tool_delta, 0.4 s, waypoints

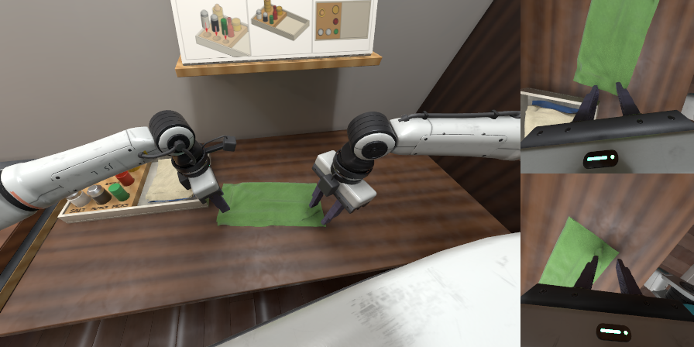R 162 448 258, -7 100 4, 44 6 -90, 43. L -109 450 294, 16 98 11, 44 3 -90, 42. Base. Head -19 49. Camera 1305, 0 75 66, 100 0 0

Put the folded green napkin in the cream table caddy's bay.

R489492496502508470503 L510488496507504471506 B500500500 E501500
